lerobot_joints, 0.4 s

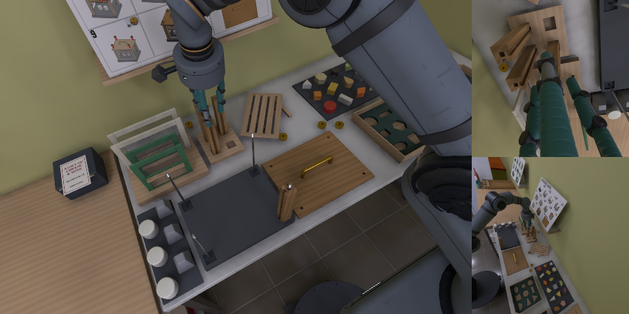R joints 14 -39 45 72 -22 66 71, 661 155 192, 14 0 -99, -87 -48 -12, 47. Torso joints 854. Base. Camera 192 273 670, 53 -19 -82, -46 -89 -9
{"j1.pos": 13.7, "j2.pos": -38.9, "j3.pos": 45.1, "j4.pos": 71.9, "j5.pos": -22.0, "j6.pos": 65.6, "j7.pos": 70.5, "grip.pos": 37, "t1.pos": 854.5, "forward.pos": 0.0, "left.pos": 0.0, "turn_left.pos": 0.0}

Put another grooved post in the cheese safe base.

{"j1.pos": 15.9, "j2.pos": -41.1, "j3.pos": 50.1, "j4.pos": 70.2, "j5.pos": -20.4, "j6.pos": 62.8, "j7.pos": 71.6, "grip.pos": 37, "t1.pos": 855.7, "forward.pos": 0.1, "left.pos": 0.0, "turn_left.pos": 0.0}
